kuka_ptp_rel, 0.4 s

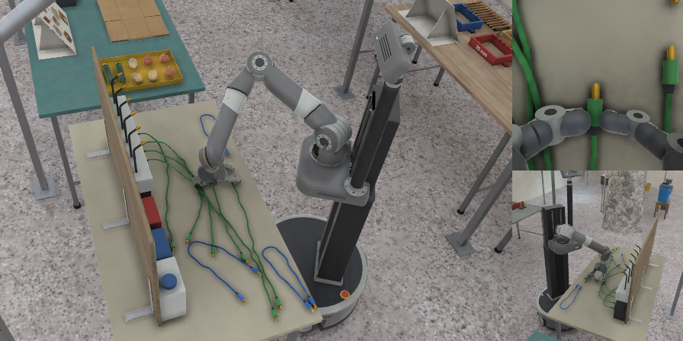R joints 28 64 62 117 123 -90 79, 514 74 807, 6 -37 -93, -89 -45 12, 7, tips 0 -19 157, 30 100 175, 0 11 160, -30 111 168. Torso joints 742. Base. Camera 231 1498 2454, 5 -68 -73, -98 -17 9

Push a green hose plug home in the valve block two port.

PTP_REL {A1 0.10, A2 -1.84, A3 1.16, A4 0.49, A5 1.94, A6 -1.35, A7 -0.14}
GRIP(0.0)
SET_ring({ring_x 0.0, ring_y -2.8, ring_z 1.8})
